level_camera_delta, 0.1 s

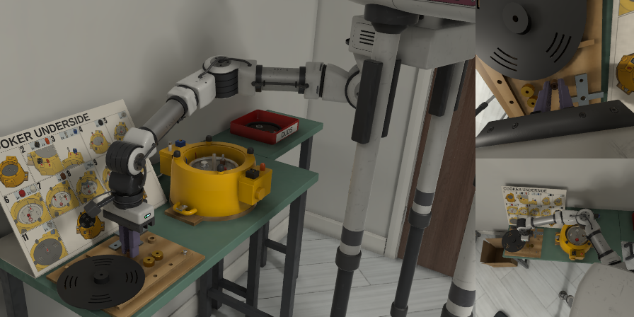R -215 662 967, 0 100 -1, -83 0 55, 15. Base. Camera 1447, 2 41 91, 100 -4 0

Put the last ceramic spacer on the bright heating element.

R500487500500500500485 B500500500
